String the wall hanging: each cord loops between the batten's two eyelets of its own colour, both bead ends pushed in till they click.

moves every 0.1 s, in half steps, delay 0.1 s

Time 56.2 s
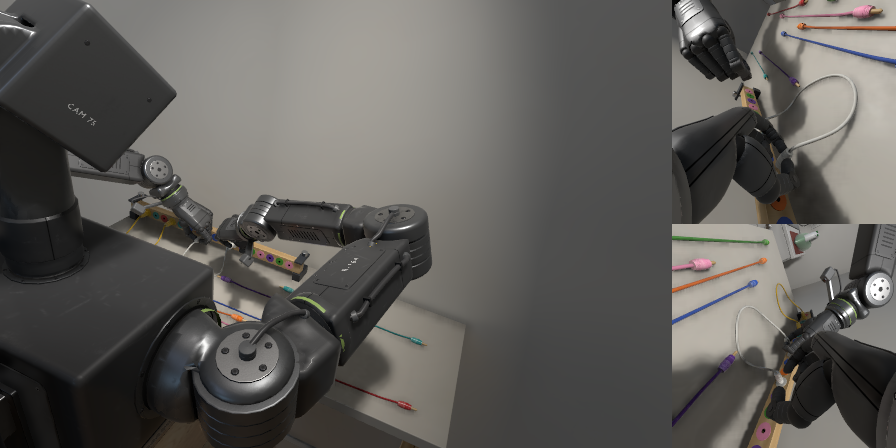C530 R466643453515587547407496537010t514523591i514556591m506536562r492534556l482533550e535580380 L440654473511596527407500538002t514472590i516452591m506463555r491465549l482466544e361589425

L505500507
L504500505
hold
hold
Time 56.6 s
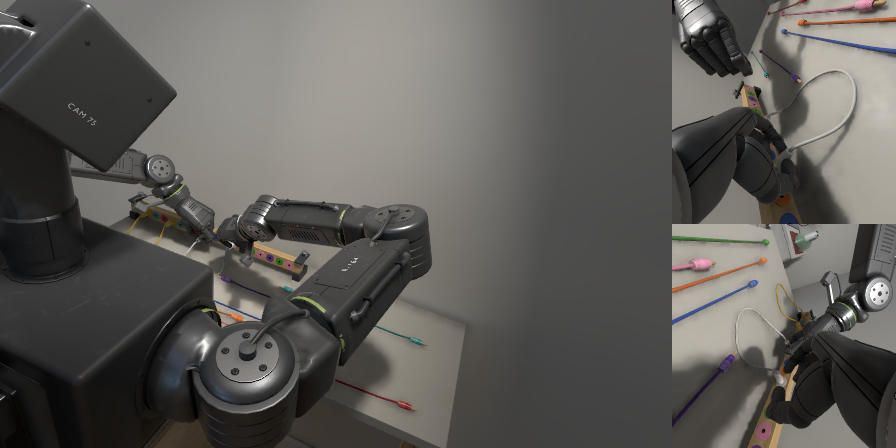C530 R466643453515587547407496537010t514523591i514556591m506536562r492534556l482533550e535580380 L441655474512596527408500538002t514472590i516452591m506463555r491465549l482466544e363590426

hold
hold
hold
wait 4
L503498501i500504498
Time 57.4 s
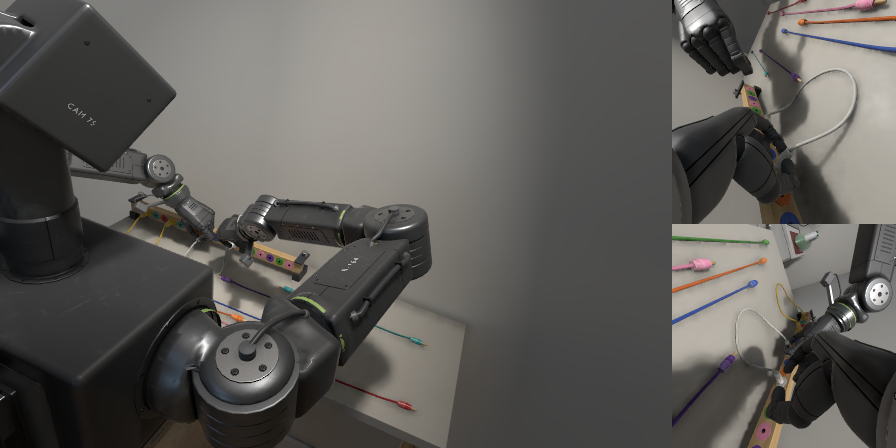C530 R466643453515587547407496537010t514523591i514556591m506536562r492534556l482533550e535580380 L441655475512596527408500538002t515472590i516452591m506463555r491465549l482466544e363590426

L503498503500498500500t501493497i501507496
L504498505t501491496i501508495m500500499r500499499
L503500508t501489495i502510494m500500498l500499499
L503500508501498502500t501487494i502512493
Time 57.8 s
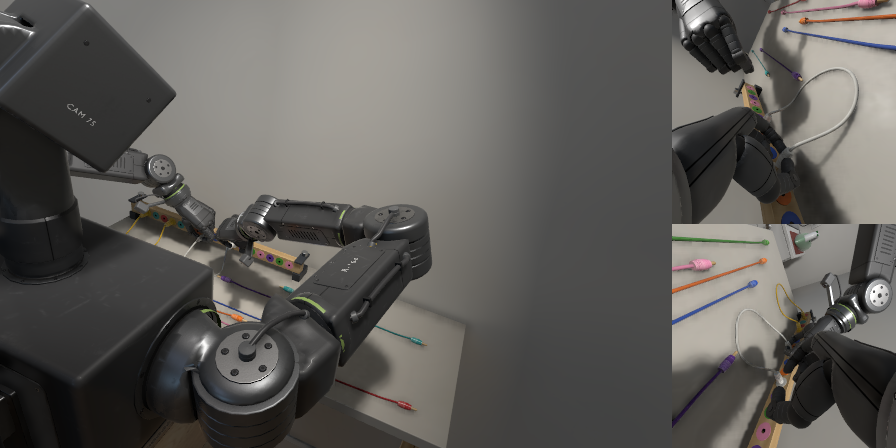C530 R466643453515587547407496537010t514523591i514556591m506536562r492534556l482533550e535580380 L441655475512596527407500538001t515472590i515452591m506463555r491465549l482466544e363590426

L503500509t501486493i503514491m500499498r500499499
L503500508502498499500t501485492i502516489
L505498507t502483490i503517487r500500499l500500499
Lt502482490i503518487
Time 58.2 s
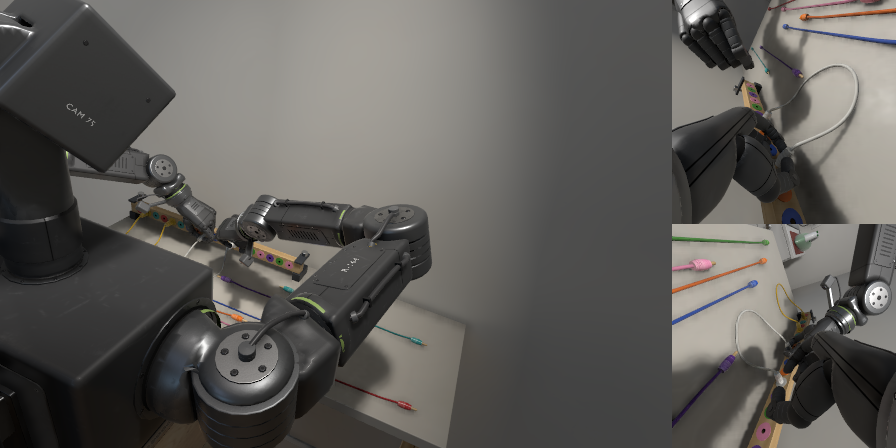C530 R466643453515587547407496537010t514523591i514556591m506536562r492534556l482533550e535580380 L441655476511596527407500537001t515471590i516452591m506462553r491464548l482465543e364590427

L503498508
Li504518486
hold
hold
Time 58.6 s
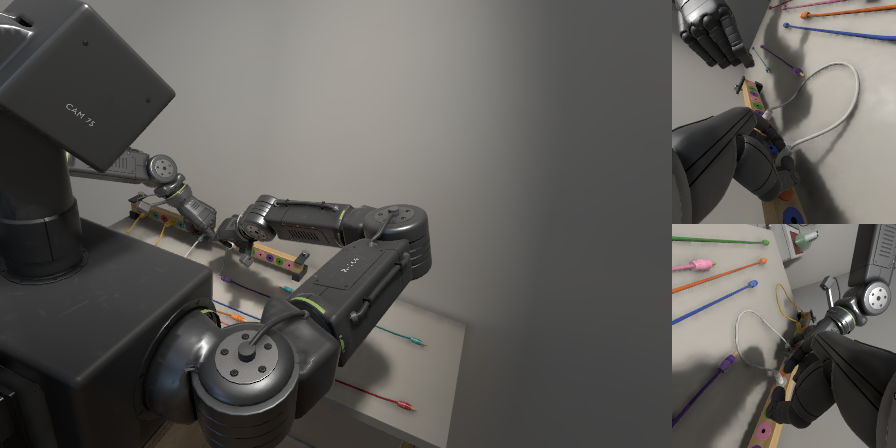C530 R466643453515587547407496537010t514523591i514556591m506536562r492534556l482533550e535580380 L441655477511595528407500537000t516470589i516452591m506462553r491464547l481465543e365591427

L500496500t500491496i502510494
L499496498t500499500i500501500
Lt500501500i500499500
Lt500502500i500499500
L501500496506500498500t500502500i500499500
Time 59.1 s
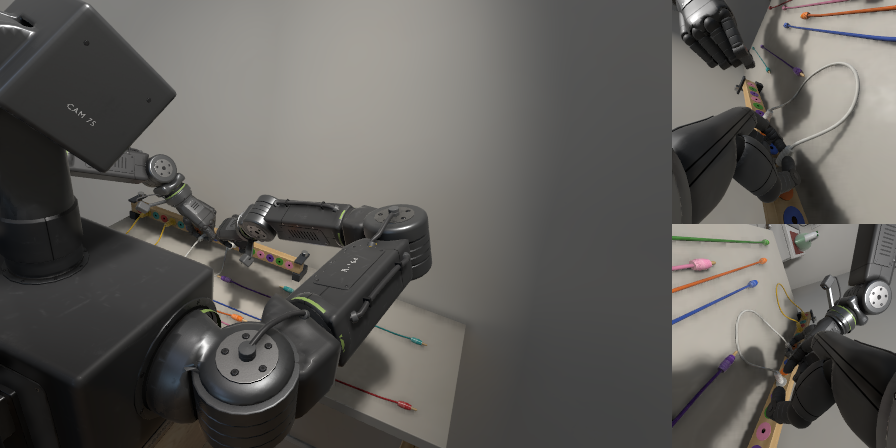C530 R466643453515587547407496537010t514523591i514556591m506536562r492534556l482533550e535580380 L441655477511595528407500537002t516471590i515450592m506462553r491464547l481465543e364590427

L499500490513500493500t500503500i500498500
L493498481518500490500i500498499e467496486
L491498474519500489500
L490496472521500486500t499500501i499498500m500501504r500500503l500501503
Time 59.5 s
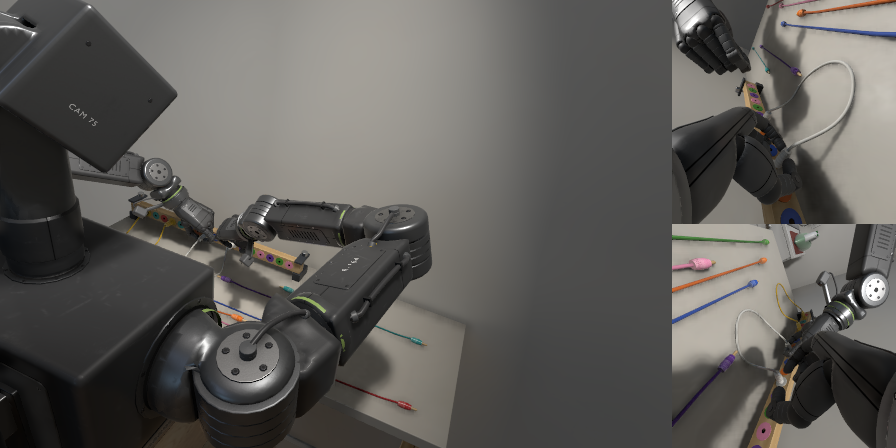C530 R466643453515587547407496537010t514523591i514556591m506536562r492534556l482533550e535580380 L441655475515593535407501537006t516474590i515448591m506462553r491464547l481465543e361590425

L493496473519500487500t499498501i500502501m499502510r500502508l501502507
L496498482514500491500t498496501i500504501r500502508l501502507
Lt499495500i501505500
Li500506500
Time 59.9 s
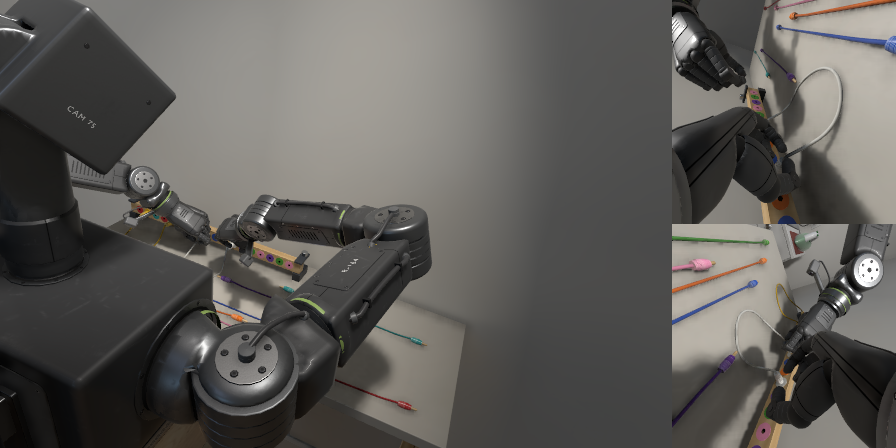C530 R466643453515587547407496537010t514523591i514556591m506536562r492534556l482533550e535580380 L439655472520588544407503537002t515472591i515450592m505464562r492466555l482467549e354590422

Lt500497500i500506500
Lt500498500i501505499
L502498499t500497500i501506498
L503498503t500496500
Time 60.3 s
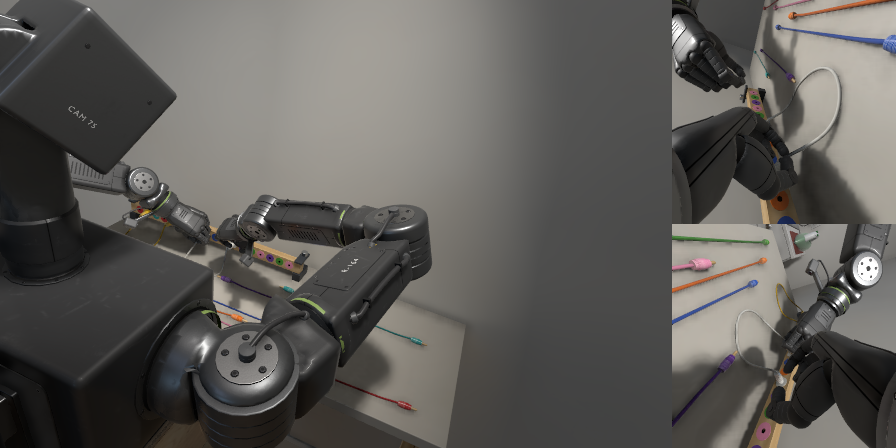C530 R466643453515587547407496537010t514523591i514556591m506536562r492534556l482533550e535580380 L439655472521587544407504537000t515469591i516455592m505464562r492466555l482467550e354590421

L505498509t500496500i501505498
L507498513t500497498i501504498
L507498514t501490493i502510493m500500498r500500498l500499498
L508496516t501487492i502512492m501500497l501500498
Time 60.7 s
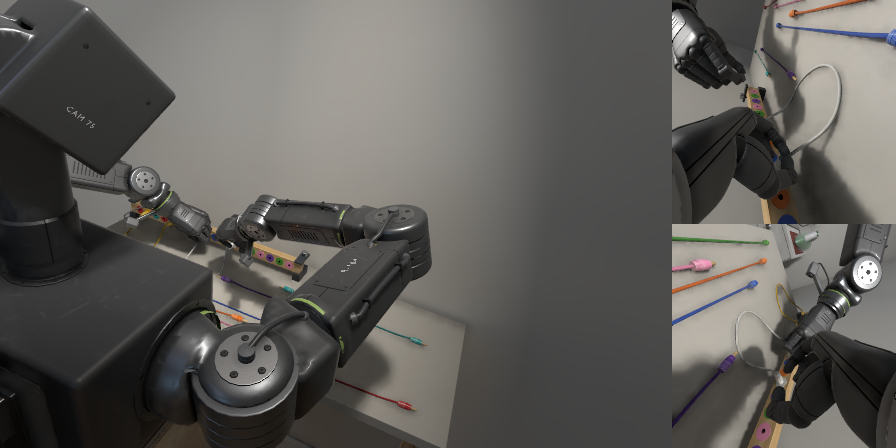C530 R466643453515587547407496537010t514523591i514556591m506536562r492534556l482533550e535580380 L440655473521588544407504537000t515468591i517457592m505464562r492466555l482467550e355591422

L509498518t501489494i502510494r500500497
L508498516m500500497l500500498
L507498513t501488494i502510494m500500497r500500498l500500498
Li502511493r500500498l500500498
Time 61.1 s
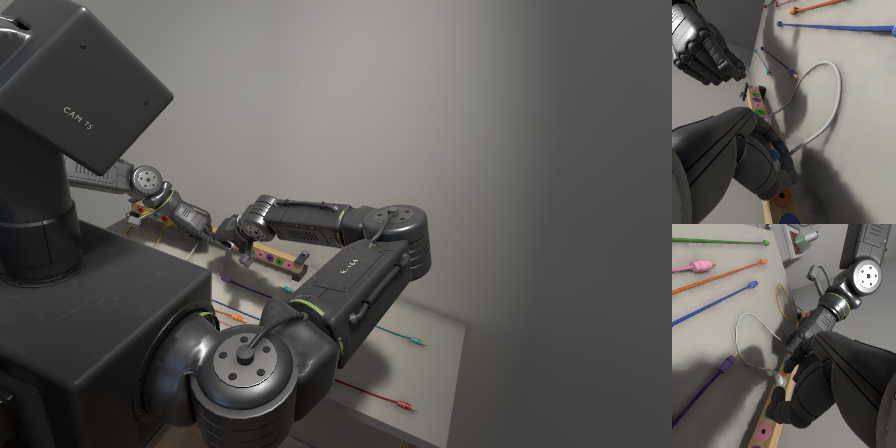C530 R466643452515587547407496537010t514523591i514556591m506536562r492534556l482533550e535580380 L440655474521588544407503537000t515468590i516457591m505464559r492466553l482467547e356591423

Lt501487493m500500498r500500498l500499498
Lt501486492i502512492m500499498r500499498
Li502513492
L503496508t501488493i501511493
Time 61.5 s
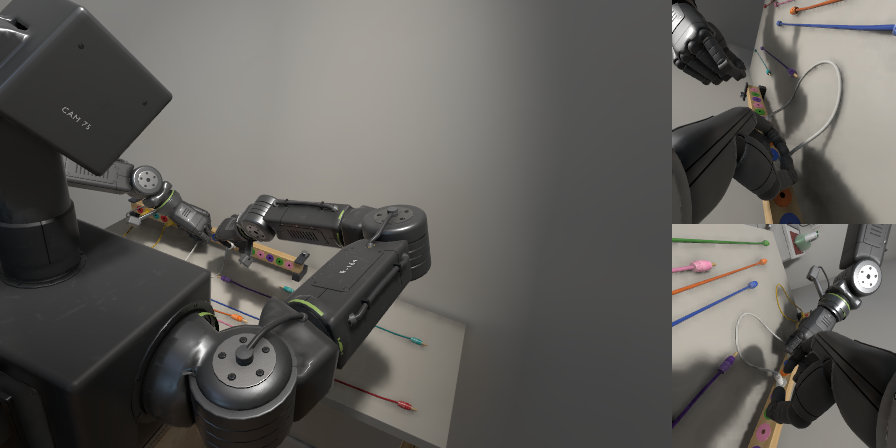C530 R465643452515587547407496537010t514523591i514556591m506536562r492534556l482533550e535580380 L441655474521587544407504537000t515468590i517457591m506463556r492466550l482466545e356592423

L500496500t500496497i500502498m500501503r500500502l500500501
L498494494t499505500i499491500m500501506l501502503
L497492491t499509502i498487501m500500506r500501505
R516498490500508500500 L498480477500496500500t499510502i498487501l501501503
R543496476498524501500 L499466460500492500500t500506501
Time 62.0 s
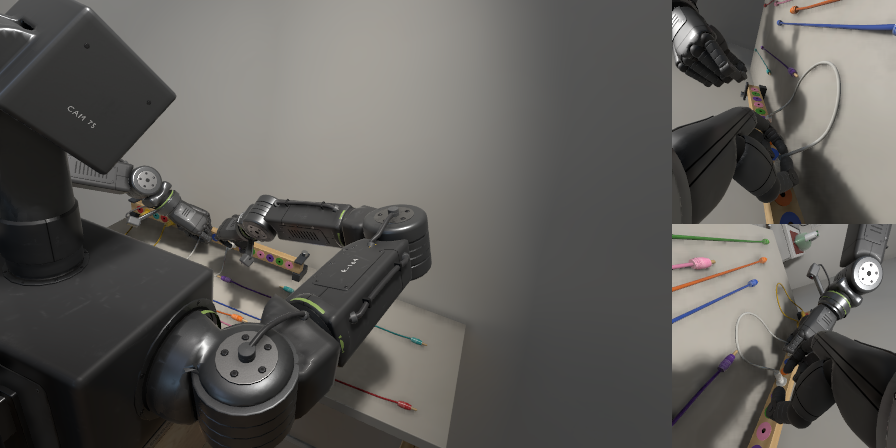C530 R466643453515587546407496537010t514523591i514556591m506536562r492534556l482533550e535580380 L440655474521587544407504537002t515472590i516450591m506464561r492466552l482468548e355591422

R568498465496538501500e545510465 L505458454499480503500t500501499i499498500l500500501e487448494
R585498459494548502500 L516464454497468503500i500501500l500500501e504424499
R592500459494552502500 L521470457494458502500e518418504
R594500460494552502500 L526480459494452502500l500499501e519450506
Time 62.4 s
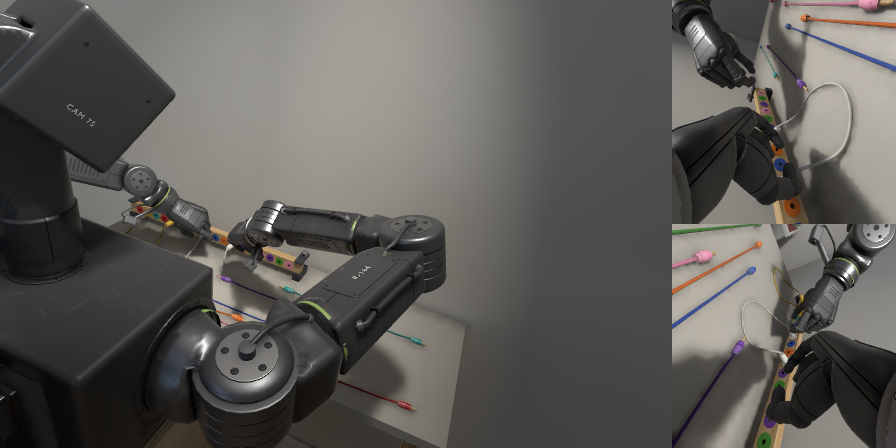C530 R475643449522588541415496553010t514523591i514556591m506536562r492534556l482533550e542582375 L441649468515588546404503527011t514477591i514444591m506463562r492466555l482468549e353583421

R592498459494552502500 L530484464492444501500e518490509
R591498457493552505500 L534488469494438500500
R595498456493556505500 L535488473495430498500
R600500454493558505500 L536488475495426498500
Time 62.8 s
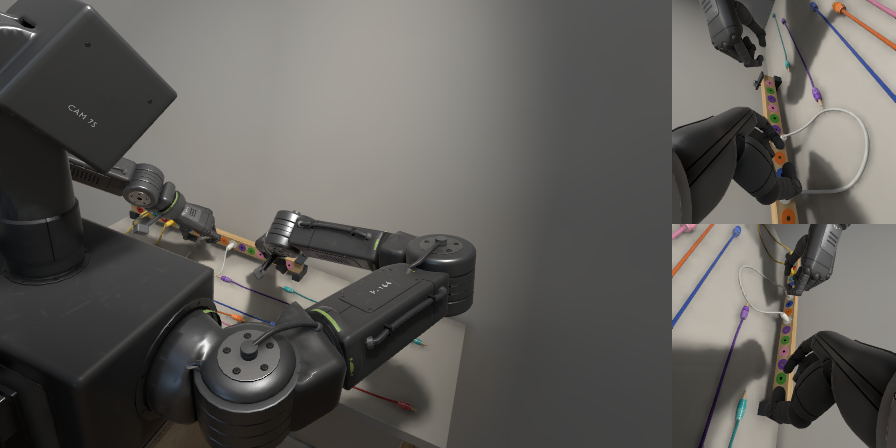C530 R491643442531590530435497576010t514523591i514556591m506536562r492534556l482533550e550583367 L445647462500590544400501498010t514477590i515444591m506463562r492466555l482467550e356579422

R604502453495560504500 L537488472494424496500
R604506453495560504500e534506447 L539494471494424496500
R604510453496560506500e532504446 L536500470494424496500e586502533
R602516453496560506500e527506450 L534508469494424496500e598498531
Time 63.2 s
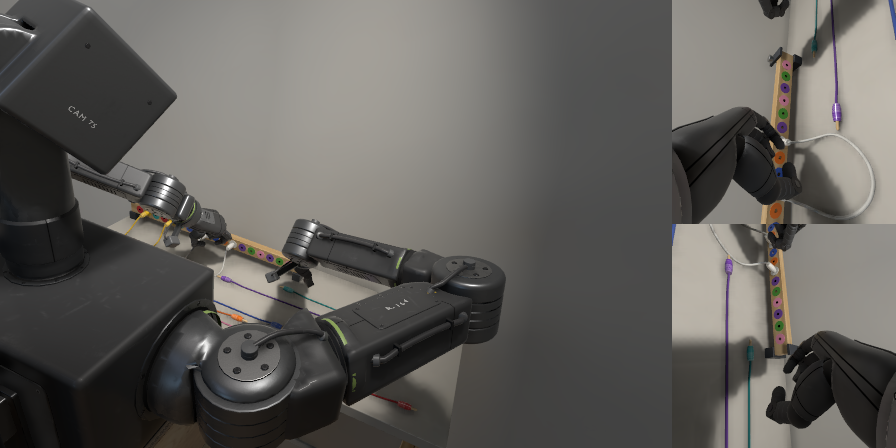C530 R509644434536592516465498593010t514523591i514556591m506536562r492534556l482533550e557585357 L450646457483592537410501456010t514477590i515444591m506463562r492466555l482467550e364583426

R600524454496560506500e524512455 L531516468494426496500e607484526
R595530456498558505500e521516457 L529522468494428496500e613474519
R588530460498552505500e519516464 L527522474494434496500e610468512
R575528465499544504500 L522520477496444495500e595470505
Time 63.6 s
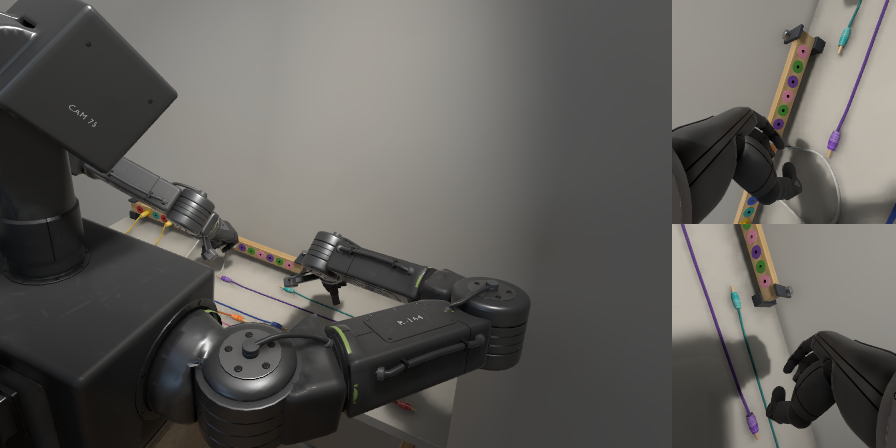C530 R526647426535594501499499600010t514523591i514556591m506536562r492534556l482533550e562587349 L455648452473593523437501422010t514477590i515444591m506463562r492466555l482467550e381581431

R558522473499536504500 L515516482499454496500e578478500
R539516480499526503500 L511512488499468498500e554478498
L504506492499482498500e533486497
hold
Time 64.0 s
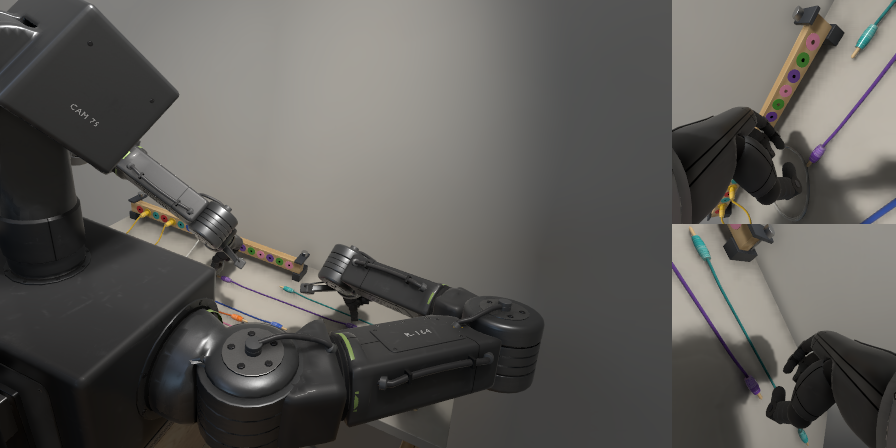C530 R537652421532595493521500598010t514523591i514556591m506536562r492534556l482533550e564589344 L459651448470594513462501407010t514477590i515444591m506463562r492466555l482467550e395577432

hold
hold
hold
hold
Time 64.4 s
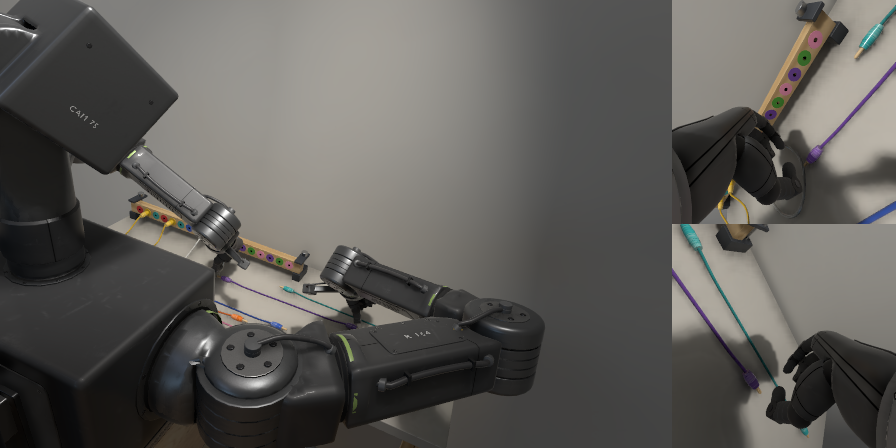C530 R538652420531595492524500597010t514523591i514556591m506536562r492534556l482533550e564589343 L459652448470595512465501406010t514477590i515444591m506463562r492466555l482467550e396575431

hold
R496498501
L497500499
hold
R497500499
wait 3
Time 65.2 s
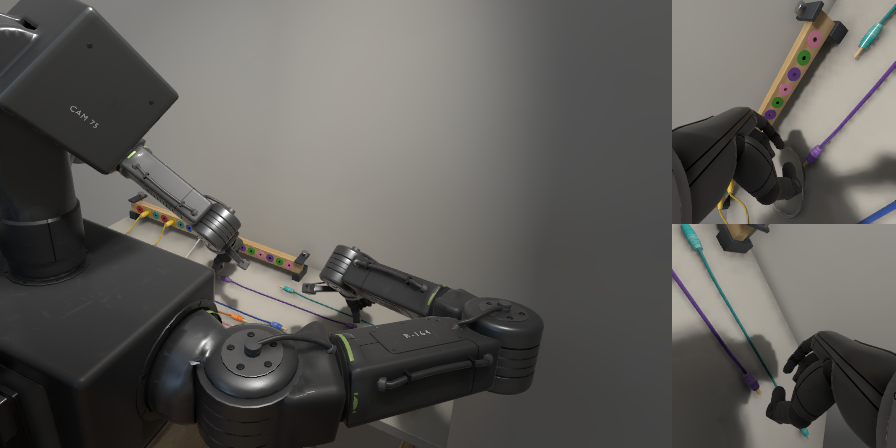C530 R538652421532595492524500597010t514523591i514556591m506536562r492534556l482533550e564589344 L459652448470595512465500406010t514477590i515444591m506463562r492466555l482467550e396576431

R491512499500508500500 L505514496e521502499
R482526498502516499500e488504532 L511530494e537500497
R480542498502520499500e483502542 L515544495e547498496
R482550498502518499500t500502500i500497500e481500541 L513550495t500498500i500502500e545498495
R489544498t500504500i500495500e484504533 L508544497t500496500i500505500e535504496
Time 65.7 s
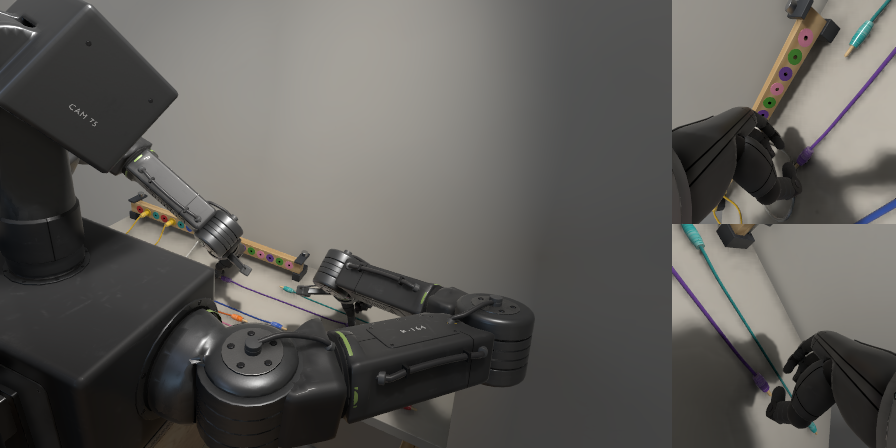C530 R536656420531595490530500595010t514523591i514556591m506536562r492534556l482533550e562590348 L461656447470595512465500406010t514477590i515444591m506463562r492466555l482467550e401575431

R493534498 L501534497500500500500
Rt500503500i500495500 L499520498t500497500i500505500
R497508499t500502500i500495500 Lt500498500i500505500
Rt500502500i500495500
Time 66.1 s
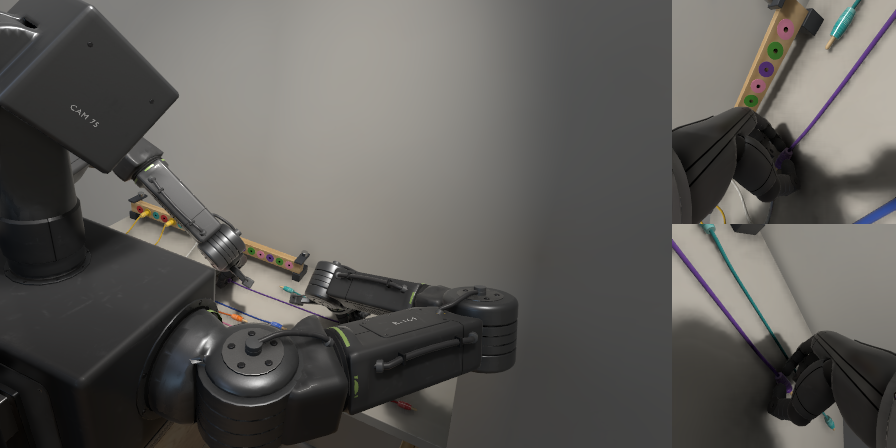C530 R534662420531595489535499594004t514527591i515551592m506536562r492534556l482533550e560591352 L462662447469595512465500406004t514473590i515449591m506463562r492466555l482467550e405576431

Rt500498500i500499500 Lt501500500i500500501
Rt501501498i501498498m500500499r500500499l500500499 Lt501500499i500501499l500500499
Rt501504497i501495497m500500497r500500497l501500498 Lt501497498i501503498m500500498r500500498l500500498
Rt501507497i501494497 Lt501494498i501506498m500500497
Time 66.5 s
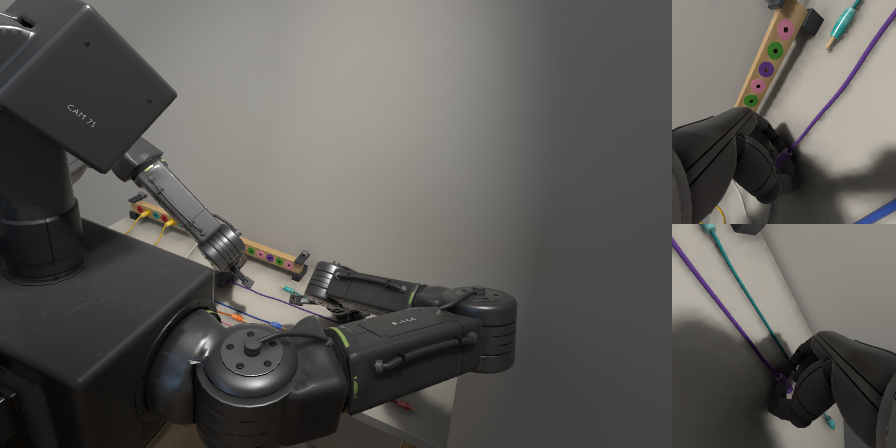C530 R534663420531595489535499594003t514527590i515548591m506537562r492534556l482533550e560591352 L462663447470595512465501406003t514473590i515451590m506463562r492466555l482467550e406576431

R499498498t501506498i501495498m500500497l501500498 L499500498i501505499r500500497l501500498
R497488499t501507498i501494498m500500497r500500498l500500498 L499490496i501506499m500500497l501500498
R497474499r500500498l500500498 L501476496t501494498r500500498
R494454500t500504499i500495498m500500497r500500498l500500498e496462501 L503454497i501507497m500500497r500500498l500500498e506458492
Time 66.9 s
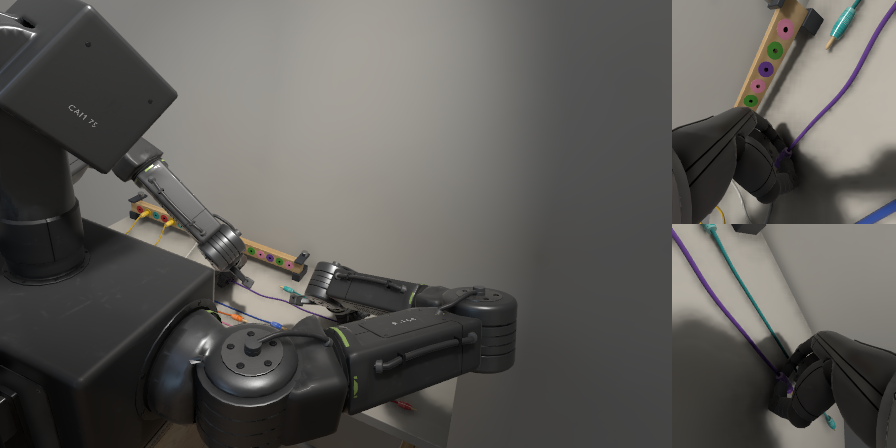C530 R534662420531595489535499594001t515528589i516548591m506537558r492534553l483533548e560591352 L462662447470595512465500406001t514471589i516452591m506463559r492467552l483467548e405576431

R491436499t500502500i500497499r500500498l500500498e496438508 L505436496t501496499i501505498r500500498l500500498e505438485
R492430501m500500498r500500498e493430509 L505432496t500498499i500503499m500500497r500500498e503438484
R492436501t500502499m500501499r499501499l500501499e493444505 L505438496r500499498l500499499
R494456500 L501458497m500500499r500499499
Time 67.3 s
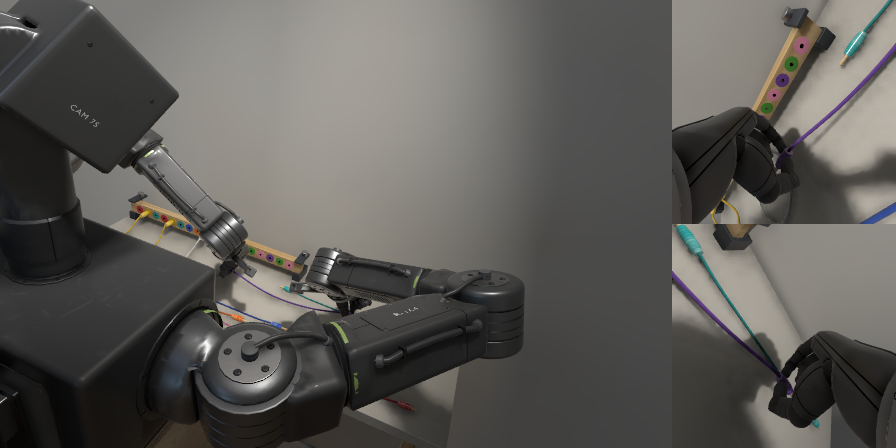C530 R534654421531595490535499594002t515528590i515548592m506537555r492534550l482533545e560583352 L463654447470595512465500406001t515472590i516452591m506463556r492467550l482467545e406568429

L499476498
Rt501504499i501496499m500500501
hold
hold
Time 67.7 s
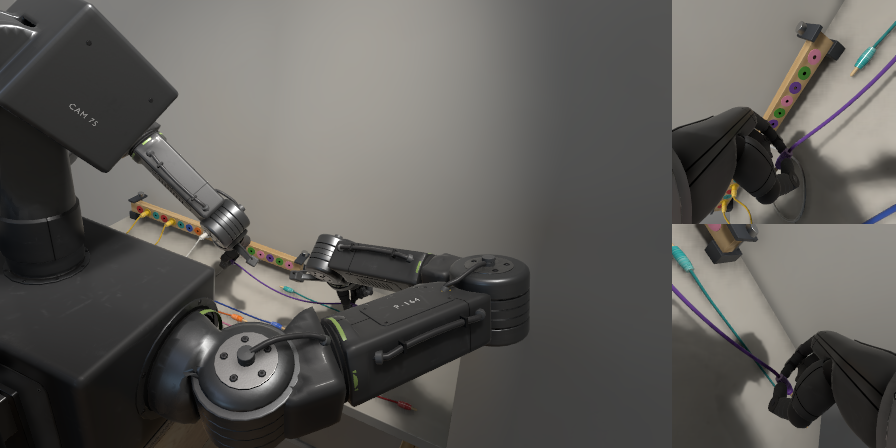C530 R533648421531595489535499594002t515528590i515547592m506538555r491534550l482534545e560578352 L463648447469595512465500406002t514472590i515452591m506463554r492466549l482466545e405564428

hold
hold
hold
hold
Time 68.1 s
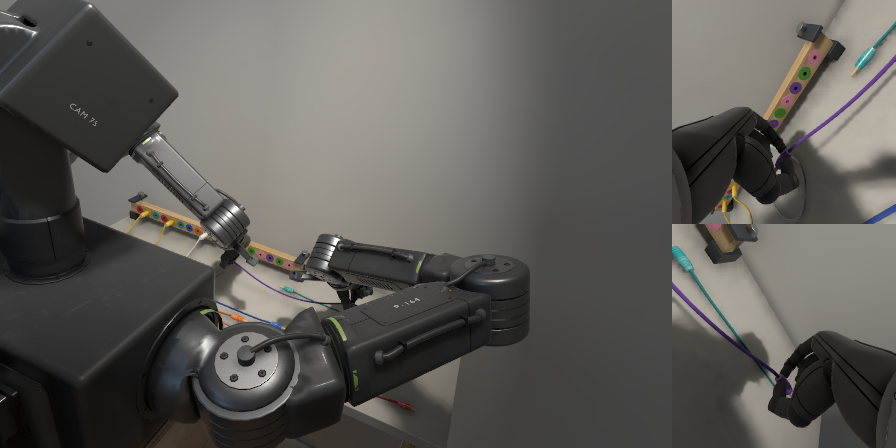C530 R533648421531595489535499594002t515528591i516547592m506537556r491534550l482534545e560578352 L463648446469594512465500406002t514472590i515452591m506463554r492466549l482466545e405564428

R475496507500486500500 L490496501499514498500
R450492514500472500500 L482492502499530498500
R418486521500454500500 L470488504497546497500
R397482526500442500500e479486535 L461486503497558497500e394508506
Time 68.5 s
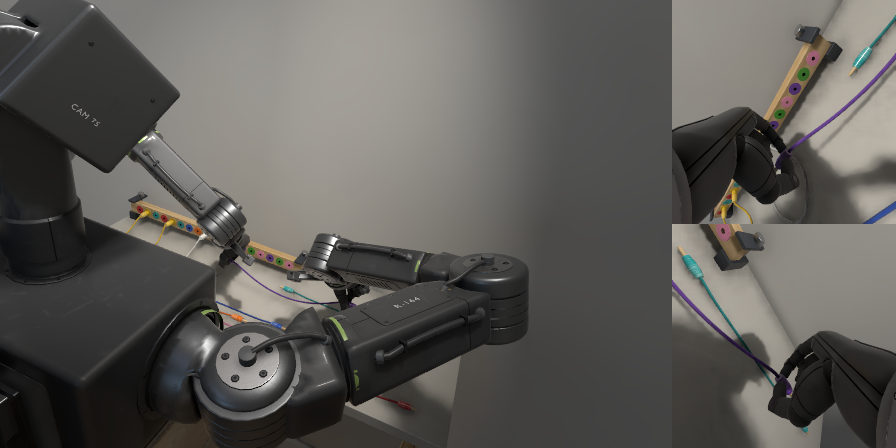C530 R530648422531595491529499596002t515528591i516547592m506537556r491534550l482534545e559578353 L462648447471595513459500409002t514472590i515452591m506463554r492466549l482466545e402563428

R384480531499434503500e472482542 L457482505497564497500t501496499i501504498m500500501r499499500e370528504
R380482532499432503500t500504498i500495497r500501499e469482545 L455482505496568495500m500499500r499499499l500500499e359542497
R380482532499430503500t500505498m500500499l500501499e467486546 L456480507496568495500t501495498i501505497m500499499l500499499e363538485
R380482532501430502500t500506497i501494496m500500498r500501498e464486547 L456482507496568495500t501494498i501506497e375532476
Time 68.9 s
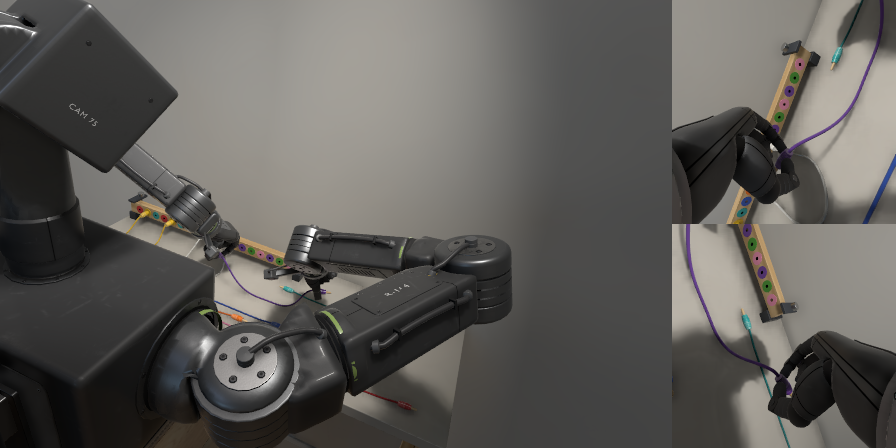C530 R512645427532595502494500600002t515528591i516547592m506537556r491535550l482534545e555576359 L456645448478595520430499429002t515472590i516452591m506463555r491465549l482466545e382566429

R382482533501430502500t501507497i502493496l500501499e461486546 L456482507497570497500i501507496m500500499r500499499l500499499e390530471
R385484534501430502500m500500498l500500499e457486547 L458484506497570497500t500493497m500500499r500499499e404528468
R393490540499430503500t501508496i501492495r500501499e455490546 L465488510497570497500i502508496e425528474
R408502545499430503500t501508497e453492546 L475492513497570497500e453518481
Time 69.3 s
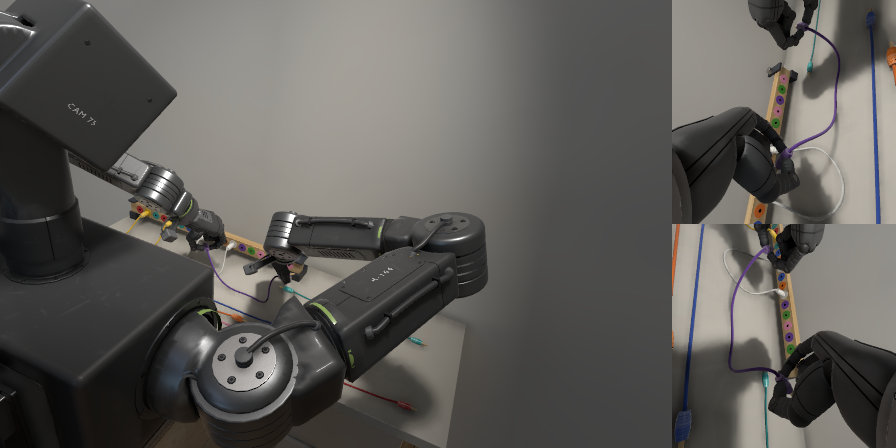C530 R492643433529595513455501589002t515528590i517547592m506537554r491535548l482535544e548573367 L449643449489596524407499463002t515472590i515453591m506462553r491464548l482465543e363571424

R438522558499430503500e454498544 L491504518496568499500e486514496
R469538568499432504500t501507497 L509512525497566499500
R494548574501438504500 L522524532497562499500
R510546575503446503500 L528530537497556499500
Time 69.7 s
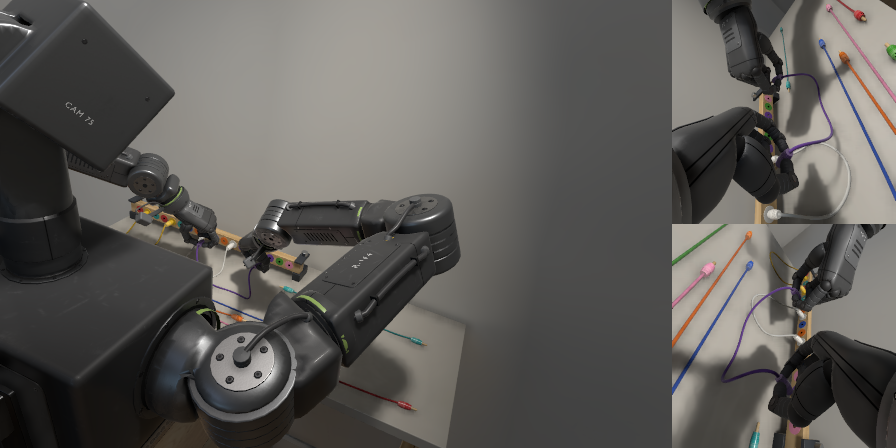C530 R479646442521596521423503564002t515528591i515547592m506537553r491536547l481535543e540572375 L446643453499597524400499501001t514472590i517453592m506462553r491464547l481465543e357574422

R514540563503456503500 L527530535497546499500
R512532547503466503500 L523528530497536499500t502493497
R509520526503478501500 L515518518499522498500
hold
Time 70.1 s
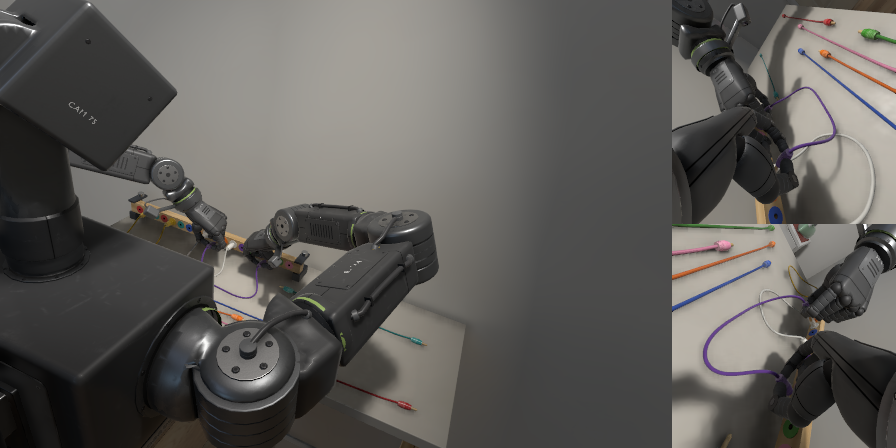C530 R480653454512596526408501540002t515528591i515547592m506537553r491536547l481535543e537583379 L451648459506598521404500529001t514472590i517453592m506462553r491464547l481465543e364583426

hold
Rt500505498i501494497 Lt501495499i499506497l500500499
Rt500503499i501496498 Lt501497500i499504498
Rm500500501r500499501l501500501 Lm500500501r500500501l501501501
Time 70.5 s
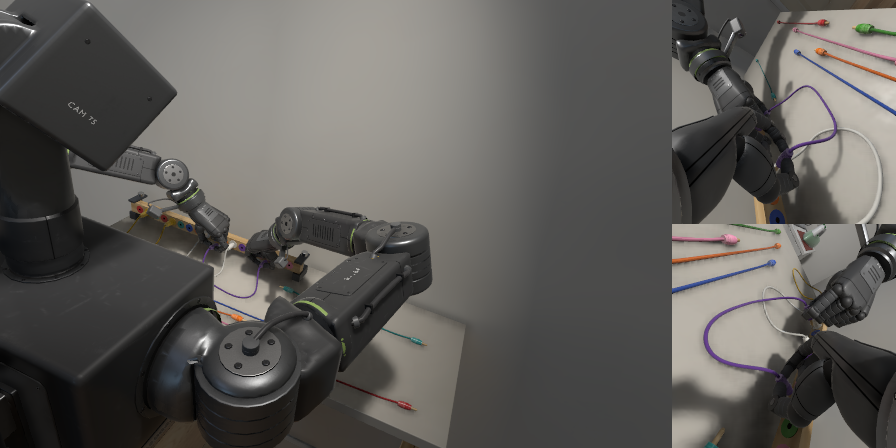C530 R481654456511596527407501536002t515528591i515547592m506537553r491536547l481535543e537586379 L452650460508597521406500534002t514472590i517453592m506462553r491464547l481465543e365585427

Rm500500502
L501498497t501496498i500503498m500501502
R502498495
hold
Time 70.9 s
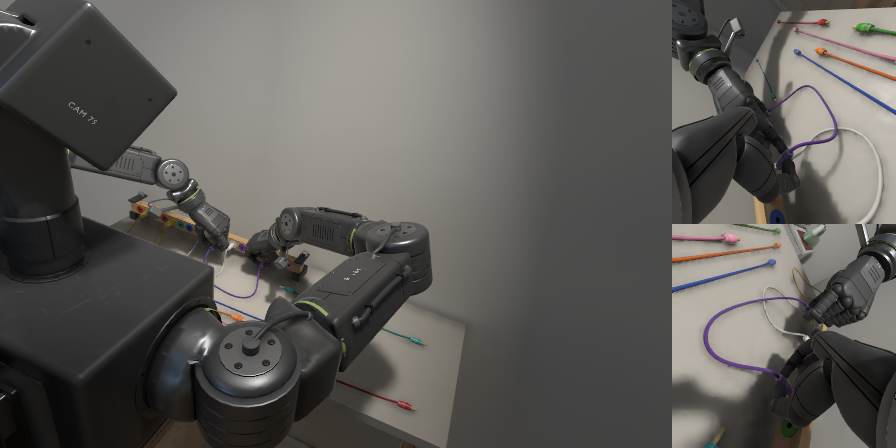C530 R481654456511596527407501536002t515528591i516547592m506537554r492535548l482535544e537586379 L452650460508597521406500534002t515473591i516453592m506462554r491464548l482466544e365585427

L501498497
hold
L501498497
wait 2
R500500500501500502500
R499502504
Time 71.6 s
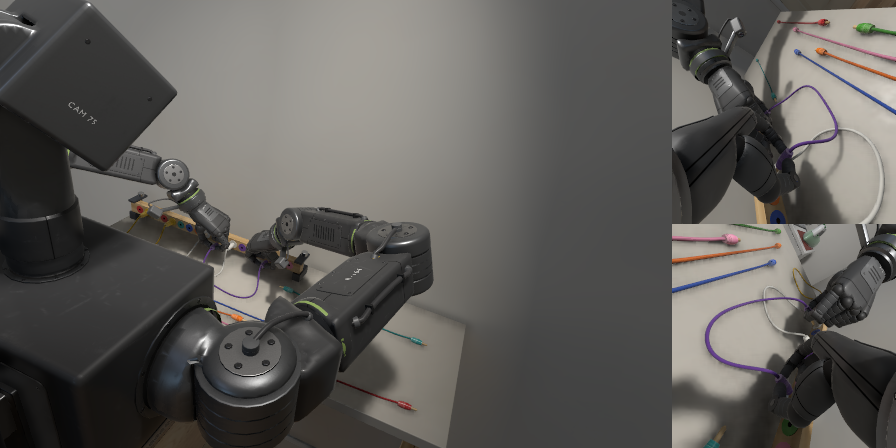C530 R481654455511596527407501536002t515528591i516547592m506537555r492535548l482535544e537586379 L452649460508597521406500534002t515472591i515453591m506463555r491464548l482466544e365585427

R502502506499500503500
R502500506
R502498506
R502498506
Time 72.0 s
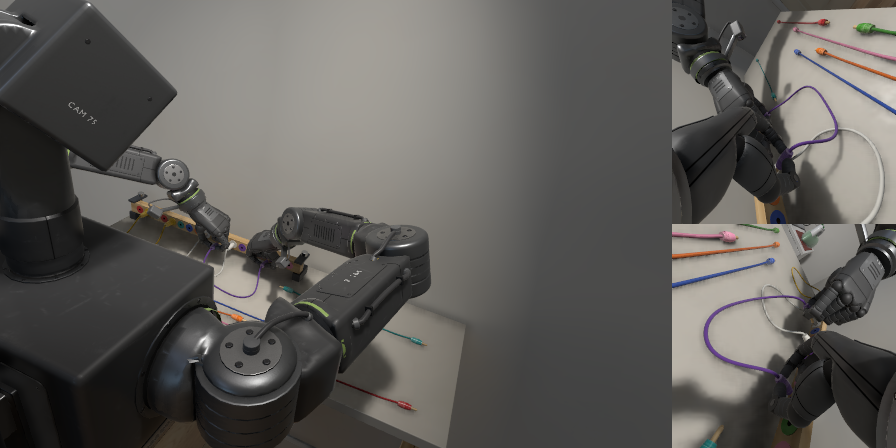C530 R481655457510596527407500536002t515528591i516547592m506537555r492535548l482535544e537588379 L452649460508597521406500534002t515472591i515453591m506463555r491464548l482466544e365585427

hold
hold
hold
hold
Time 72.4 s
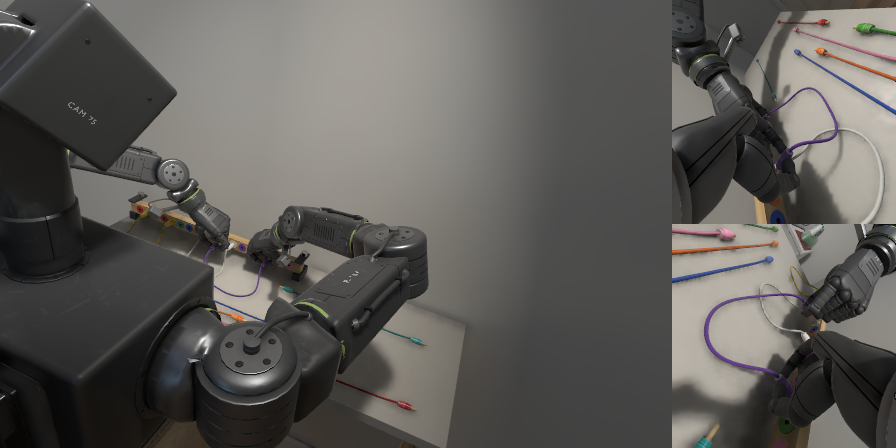C530 R481655458510596527407500536002t515527591i516547592m506537555r492535548l482535544e537589380 L452649460508597521406500534002t515472591i515453591m506463555r491464548l482466544e365585427

hold
hold
hold
R503500501t500506498i501494496m500500501r500500501l500499501
R503500503t501509496i502491494m499500500
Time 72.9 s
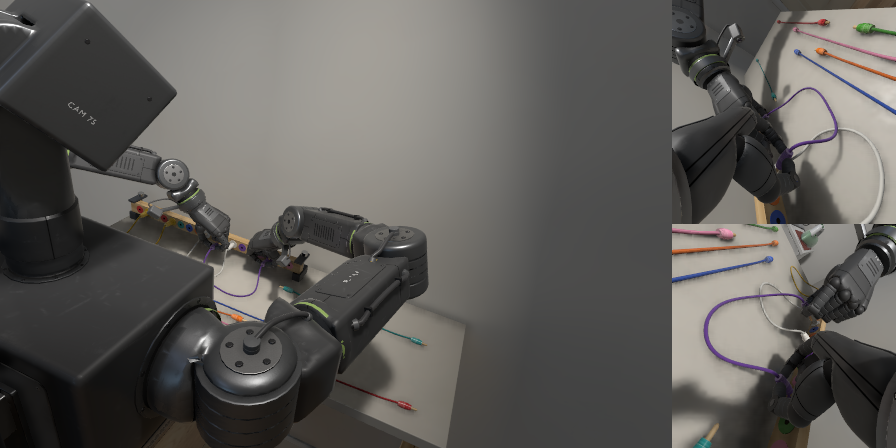C530 R481655458510596527407500536002t515527591i516547592m506537555r492535548l482535544e537588380 L452649460508597521406500534002t515472591i515453591m506463555r491464548l482466544e365585427

R504500505t501510496i502490494m500500499r500500499l500500499
R505500507502502499500t500512495i501489493r500501498
R505500507t500514493i500487491m500500498
R507500508t501515492i503485490
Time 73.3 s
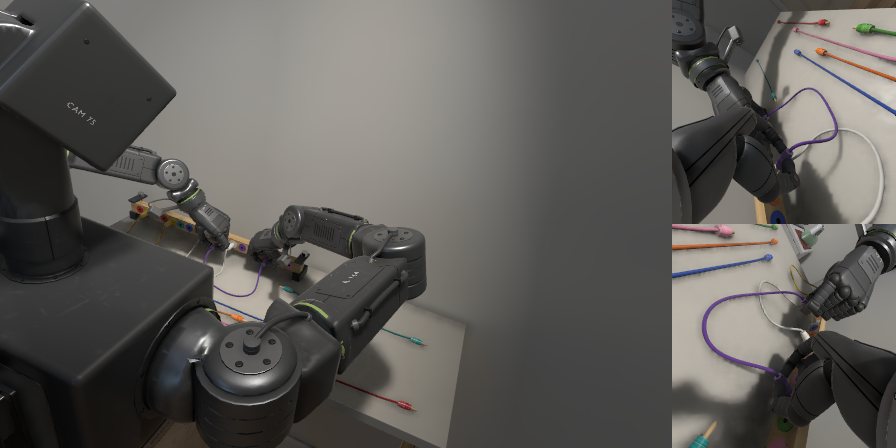C530 R482655458510596527407500536001t515528591i516547592m506537554r492536548l482535543e536589380 L452649460508597521406500534002t515472591i515453591m506463555r491464548l482466544e365585427

R506500506t501517491i503484488 Lt499497499i501504498r500501501l500500501
R506500506t502519489i504482486
R506500506t501520488i504481485
hold
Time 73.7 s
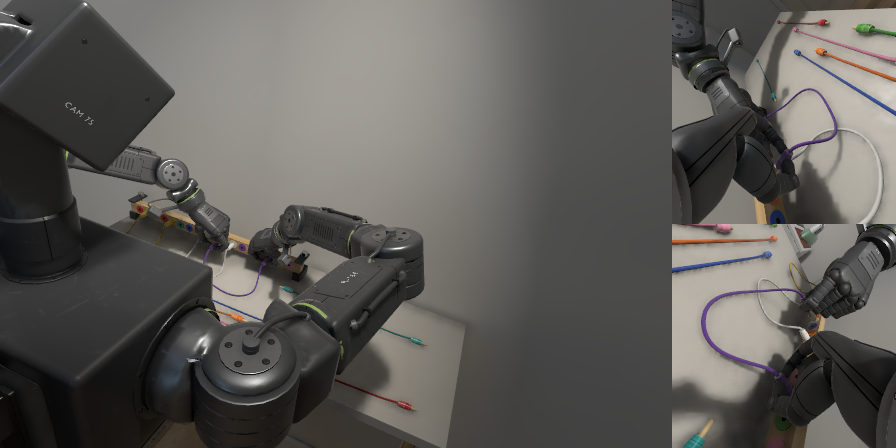C530 R482655459510596527407500536001t516529590i516547592m505537553r492536547l482535543e536590380 L452649460508597521406500534002t514472591i516453592m506463555r491465549l482466545e365585427

hold
hold
hold
hold
hold
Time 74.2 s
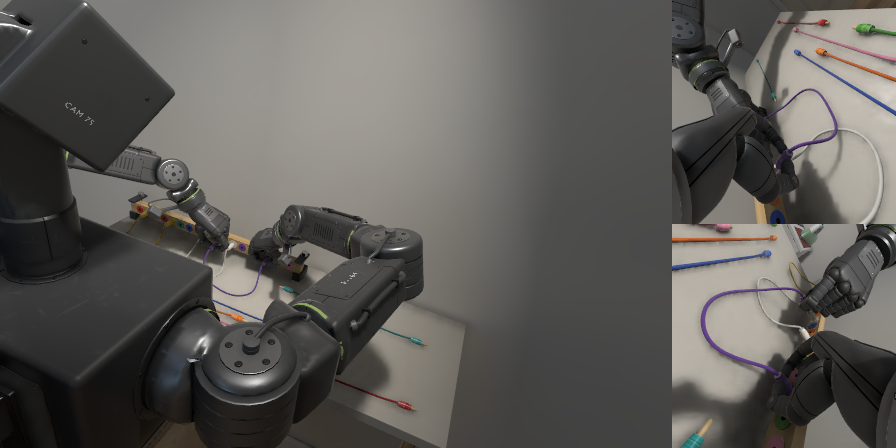C530 R482655460511596527407500536000t516529590i516547592m505537553r492536547l482535543e535590380 L452649460508597521406500534002t514472591i516453592m506463555r491465549l482466545e365585427

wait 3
R504498499t500511495i502488493
R503498497t500501500i500499500
R503500497t500499500i500501500
R503500497t500498500i500501500
R501500496506502500500t500498499i500502499
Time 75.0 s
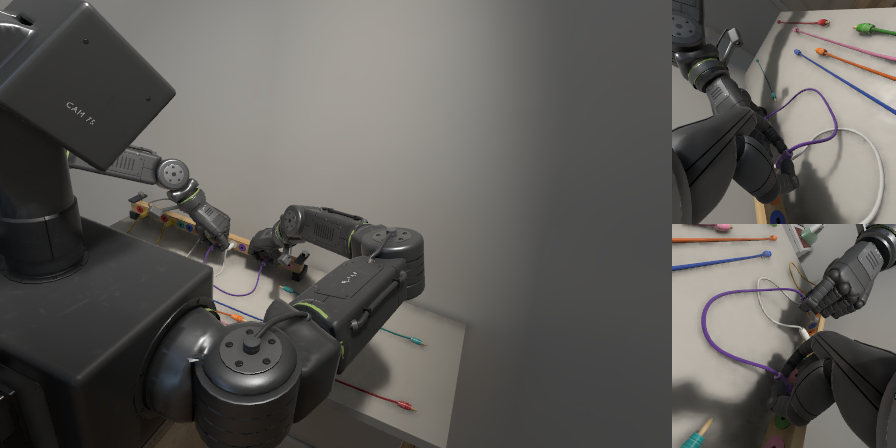C530 R482655459511596528407500536002t517528591i516548592m505537553r492536547l482535543e536590380 L452649460508597521406500534002t514472591i516453592m506463555r491465549l482466545e365585427

R499500490514502497500t500497500
R496498482520502495500t500497500i500503500e510470492
R492498477523500494500i500502500e506456494
R491498474524500496500t499500500i499503500m500499504r500499503l500499503e506460494
